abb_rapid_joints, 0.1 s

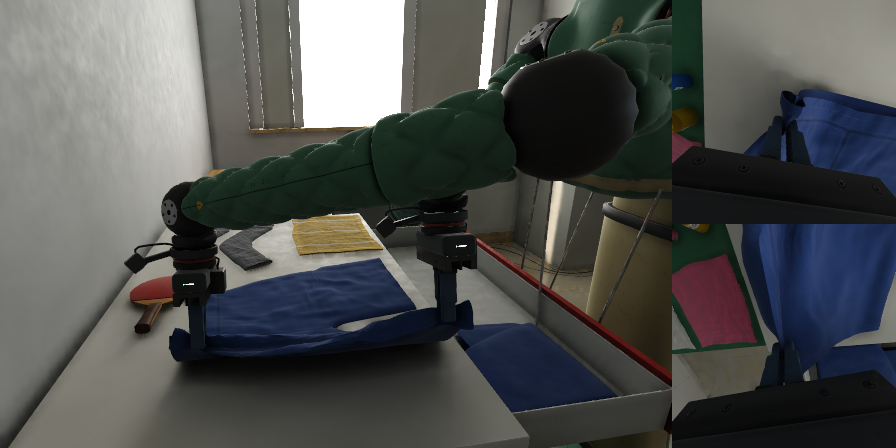R joints 44 -3 -65 97 45 -100 79, 591 325 966, 0 24 -97, 0 -97 -24, 4. L joints 78 29 -97 66 75 -78 41, 968 237 908, 4 18 -98, 0 -98 -18, 8. Torso joints 822. Base. Camera 836 825 1285, -15 -94 -32, -99 16 -2
T_ROB_R: MoveAbsJ [44.3,-2.9,-65.1,96.6,44.9,-100.1,79.0], vmax, fine, tool0;
T_ROB_R: g_MoveTo 4.2;
T_ROB_L: MoveAbsJ [78.0,28.5,-97.2,66.3,75.0,-78.4,41.3], vmax, fine, tool0;
T_ROB_L: g_MoveTo 8.0;
Set_torso [821.5];
Set_base [0.0,0.0,0.0];

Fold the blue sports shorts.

T_ROB_R: MoveAbsJ [44.0,-0.1,-62.5,101.7,46.9,-100.7,79.3], vmax, fine, tool0;
T_ROB_R: g_MoveTo 1.9;
T_ROB_L: MoveAbsJ [79.5,27.2,-98.2,67.2,73.6,-80.9,43.7], vmax, fine, tool0;
T_ROB_L: g_MoveTo 5.1;
Set_torso [820.6];
Set_base [0.2,0.0,0.0];
